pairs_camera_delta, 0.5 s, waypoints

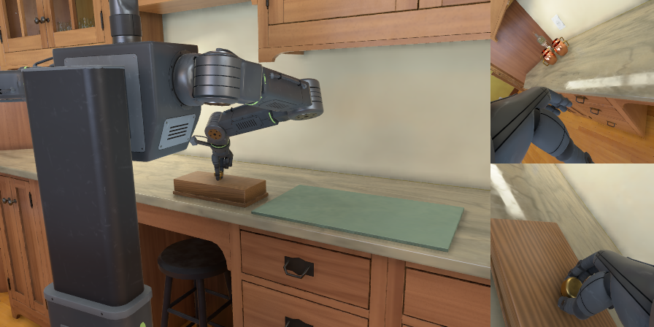R -89 42 1342, 0 98 19, 7 -19 98, 17, tips 14 25 104, 20 56 105, 6 53 105, -8 36 47, -18 35 42. L -641 -78 1352, 4 97 22, 33 20 -92, 81, tips 13 10 103, 18 -89 104, 3 -90 105, -11 -90 102, -24 -88 86. Base. Camera 403, -3 -97 -22

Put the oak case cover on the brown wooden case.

R: position x=+0 y=+3 z=+1 rotation rx=-0.1 ry=+0.0 rz=+0.0 grip=+25 thumb thumb_x=+0 thumb_y=-14 thumb_z=+0 index index_x=+0 index_y=+16 index_z=+0 middle middle_x=+0 middle_y=+17 middle_z=+0 ring ring_x=+0 ring_y=-2 ring_z=+3 little little_x=+0 little_y=-2 little_z=+4 | L: position x=+0 y=+0 z=+0 rotation rx=+0.0 ry=+0.0 rz=+0.1 | base forward=+0 left=+0 turn_left=+0.0
